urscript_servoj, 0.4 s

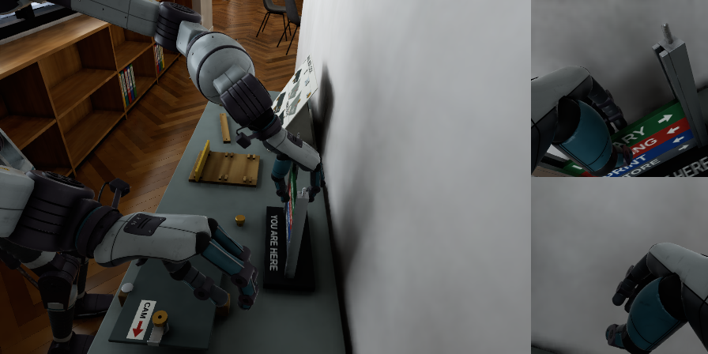R joints 15 105 -40 122 -24 -56 132, 579 -624 274, 59 -27 -76, 69 -32 65, 29, tips 21 33 153, 30 83 154, 6 83 155. L joints 88 -3 -90 71 37 -69 72, 757 -313 174, 4 -2 -100, -98 20 -4, 24, tips 21 -36 153, 29 -80 155, 6 -80 154. Torso joints 533. Base. Camera 554 -896 663, 17 79 -58, 98 -16 7
servoj([0.2584, 1.8276, -0.7053, 2.1355, -0.4229, -0.9802, 2.3113]) # right
rq_move(192) # right
set_thumb([0.021, 0.033, 0.153]) # right
set_index([0.030, 0.083, 0.154]) # right
set_middle([0.006, 0.083, 0.155]) # right
servoj([1.5431, -0.0530, -1.5648, 1.2406, 0.6531, -1.2130, 1.2536]) # left
rq_move(203) # left
set_thumb([0.021, -0.036, 0.153]) # left
set_index([0.029, -0.080, 0.155]) # left
set_middle([0.006, -0.080, 0.154]) # left
set_torso([0.533])
set_base([0.000, 0.000, 0.0000])

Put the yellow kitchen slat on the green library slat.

servoj([0.2589, 1.8291, -0.7060, 2.1375, -0.4229, -0.9818, 2.3119]) # right
rq_move(193) # right
set_thumb([0.022, 0.033, 0.153]) # right
servoj([1.5824, -0.0082, -1.5513, 1.3819, 0.6582, -1.2919, 1.3072]) # left
set_base([0.000, 0.000, -0.0002])
